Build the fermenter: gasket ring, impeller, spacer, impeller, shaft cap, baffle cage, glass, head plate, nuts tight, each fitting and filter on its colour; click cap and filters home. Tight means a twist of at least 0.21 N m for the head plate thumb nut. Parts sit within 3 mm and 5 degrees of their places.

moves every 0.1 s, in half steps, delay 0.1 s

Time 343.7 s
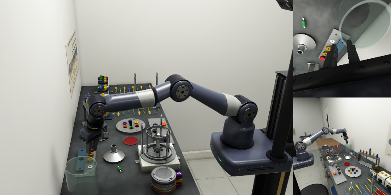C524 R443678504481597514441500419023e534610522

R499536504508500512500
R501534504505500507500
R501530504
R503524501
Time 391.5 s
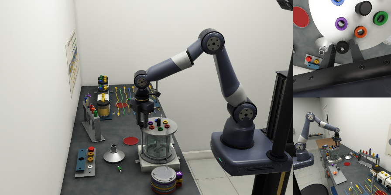C524 R497669545501600500580499440035e570567547

R501500502500382500500
R503500501500380500500
R502500499500380500500
R502498499500382500500
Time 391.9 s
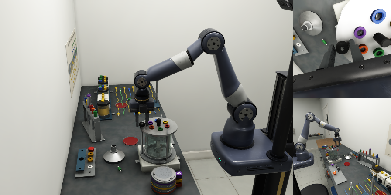C524 R497669546501600500597499526035e570567547

R501498502500408500493
R501498502500452500500
hold
R503500501500500500493
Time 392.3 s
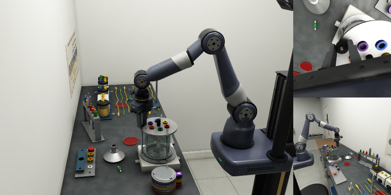C524 R497669546501600500562499578028e570567547

hold
hold
hold
R503500501500500500493
R503500501500500500504
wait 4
R503500501500550500500
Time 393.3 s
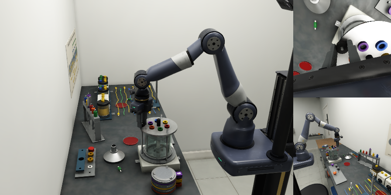C524 R497669545501600500562499579026e570567547

R503500501500598500500
R503500501500618500500
R503500501500618500500
R503500501500618500500
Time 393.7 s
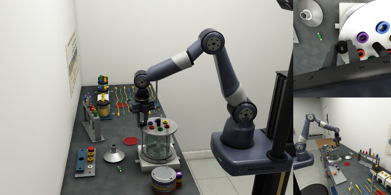C524 R497669545501600500598499521025e570567547

R503500501500620500500
R503500501500620500500
R501500502500620500500
R501500502500620500500
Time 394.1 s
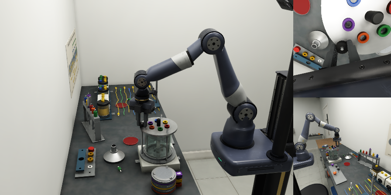C524 R497669545501600500584499446025e570567547

R501500502500618500500
R501500502500620500500
R501498502500620500500
R501498502500620500500
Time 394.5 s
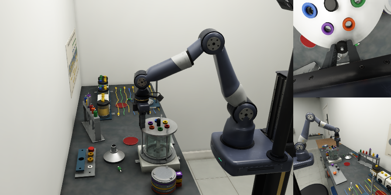C524 R497669545501600500511500401025e570567547

R501498502501620502500
R501498502501620502500
R501498502500620500500
R501498502500620500500
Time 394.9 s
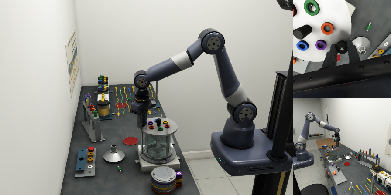C524 R497669545501600500430501429025e570567547

R501498502500620500500
R501498502500620500500
R501498502500620500500
R501498502501620502500
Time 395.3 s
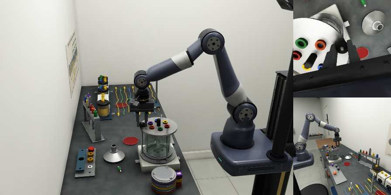C524 R497669545501600500401501510025e570567547

R501498502502618499500
R503498501502620499500
R503498501501612502500
R503498501501570502500
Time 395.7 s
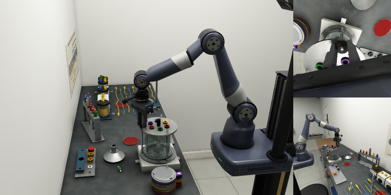C524 R497669545501600500446501584025e570567547

R503498501500524500500
hold
hold
R503498501500500500500
R503498501500500500510
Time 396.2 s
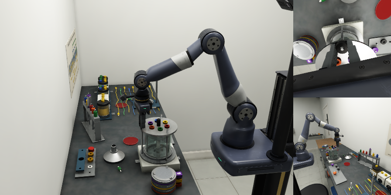C524 R497669545501600500474500597025e570567547

hold
hold
hold
R501500502
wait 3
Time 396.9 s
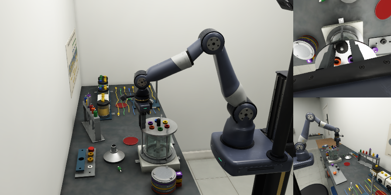C524 R497669545501600500474500597035e570567547

R503480501
R503458503500498500505
R506432517500484500500
R510422535501468502500
R519450565501452502500
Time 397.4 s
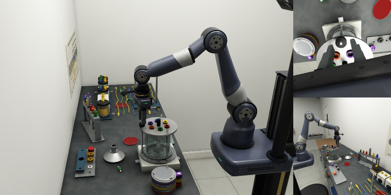C524 R497661547501600500470500595040e573566547

R526492593502442499500
R528524605502440499500
R527540601500438500500
R526548597500438500500
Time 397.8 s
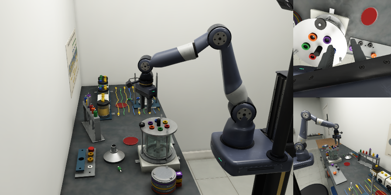C524 R502657564500600500435500576040e579563553

R524554593502438499500
R526560593502438499500
R525562589502438499500
R524566585500438500500
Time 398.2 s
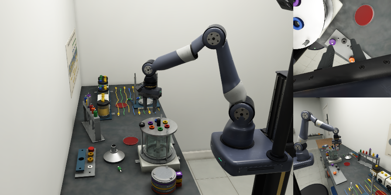C524 R507669585500600500408500539040e576565561

R523572583500438500500
R520576576503438501500
R518582570503438501500
R517586562502440499500
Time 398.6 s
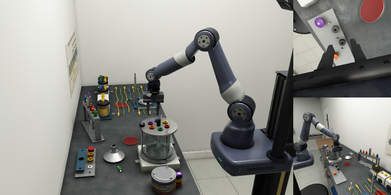C524 R512685603500600500400500494040e569571571

R514588552500442500500
R509572533500454500500
R505548513502468499500
R501522504503484501500
